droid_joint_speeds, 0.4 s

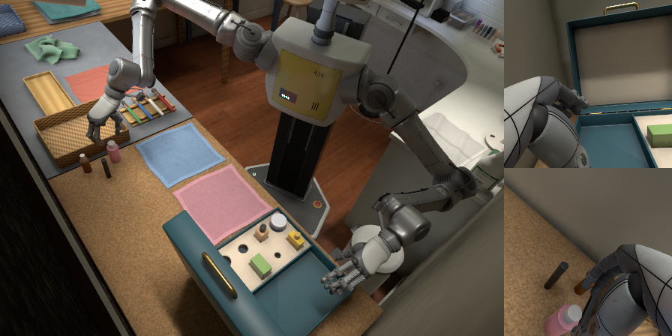R joints 70 105 -96 125 46 -42 78, 544 -512 120, 0 0 -100, 96 -26 0, 50, tips 13 18 134, 26 84 135, 7 84 135, -11 43 71. L joints 10 64 -9 124 58 -41 45, 615 323 151, 27 -54 -80, -94 5 -34, 104, tips 9 10 133, 25 -112 135, 6 -113 135, -11 -113 131. Torso joints 641. Base. Camera 1119 234 1016, -61 -23 -76, -46 88 11

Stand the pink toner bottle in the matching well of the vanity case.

[0.10, -0.07, -0.30, -0.05, -0.26, 0.11, 0.22, 0.51, 0.000, 0.000, 0.000, 0.000, 0.000, 0.000, 0.000, 0.000, 0.000, 0.000, 0.000, 0.000, 0.00, 0.00, 0.00, 0.00, 0.00, 0.00, 0.00, 0.00, 0.000, 0.000, 0.000, 0.000, 0.000, 0.000, 0.000, 0.000, 0.000, 0.000, 0.000, 0.000, -0.001, 0.000, 0.000, 0.000]
